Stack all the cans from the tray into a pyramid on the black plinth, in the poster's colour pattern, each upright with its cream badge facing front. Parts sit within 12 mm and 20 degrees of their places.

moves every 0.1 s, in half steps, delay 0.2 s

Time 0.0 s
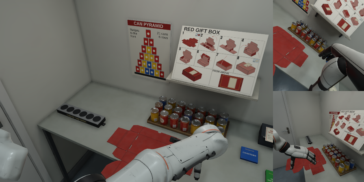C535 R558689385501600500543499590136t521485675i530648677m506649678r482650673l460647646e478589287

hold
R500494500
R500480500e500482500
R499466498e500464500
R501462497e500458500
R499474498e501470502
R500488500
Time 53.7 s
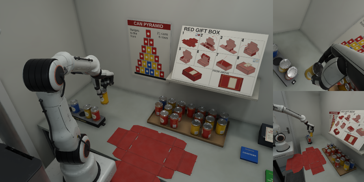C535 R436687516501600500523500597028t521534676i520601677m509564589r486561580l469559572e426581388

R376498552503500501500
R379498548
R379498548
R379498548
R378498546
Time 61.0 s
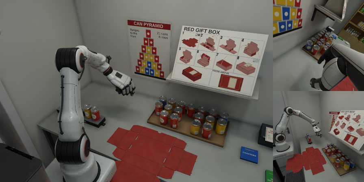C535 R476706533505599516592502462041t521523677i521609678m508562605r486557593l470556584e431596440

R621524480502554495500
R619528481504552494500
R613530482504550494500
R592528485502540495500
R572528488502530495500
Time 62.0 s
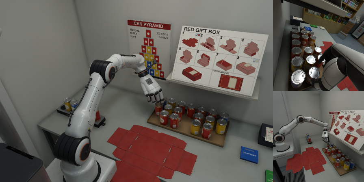C535 R526719526521597510540501408041t521523677i521609678m508562605r486557593l470556584e456622459

hold
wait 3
R497498499
hold
hold
hold
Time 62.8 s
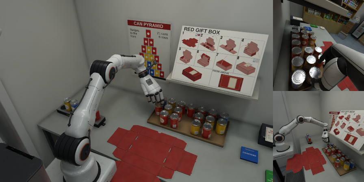C535 R526719526522597510540501408041t521523677i521609678m508562605r486557593l470556584e456622459

R501512497500502500500
R503524496500504500500
R501530497
R499528498t500504500i500498500
R499528498t500509500i500492500
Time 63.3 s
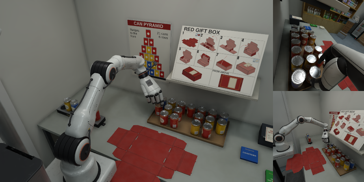C535 R526722526522597510539500408041t521523677i521609678m508562605r486557593l470556584e456624460

R501528497t500511500i500489500
R501516497t500508499i500493499m500500499r500500499l500500499
Rt501517497i501484497m500500496r500501496l500500497
Rt502528493i503474493m500500495r500500496l501500496
Rt503531492i504471492m500500495r500500496l501501496
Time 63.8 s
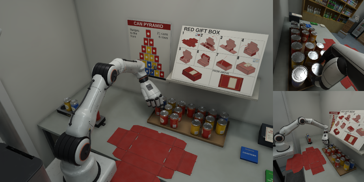C535 R527729526522597510539500408029t521531677i522602678m509562605r486557593l470556584e457627462

Rt503532491i504470492m500500496r500500496l501501496
Rt503532491m500500496r500501496
Rm500500496r500501496l500501497
Rm500500496r500501496l500501497
R499496498i504469491m501500496r500501496l500501497
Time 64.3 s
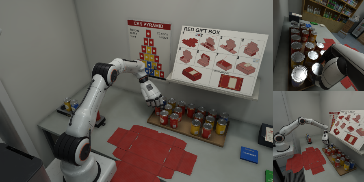C535 R526729526522597510539500408027t521533676i522601677m509562597r486557586l470557578e457627462

R499484498m501500496r499501496l500501497
R499464498
R499438498m500501497r499502498l500501498
R494420501
R471416505500494500500
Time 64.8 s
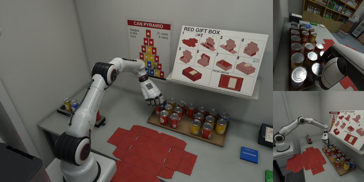C535 R526726526522597510539500408027t521534676i522601678m510562591r486559581l469559573e457625461

R443422509500486500500
R412430515500474500500
R391434518500460500500
R381442519498452501500
R379448520498448501500
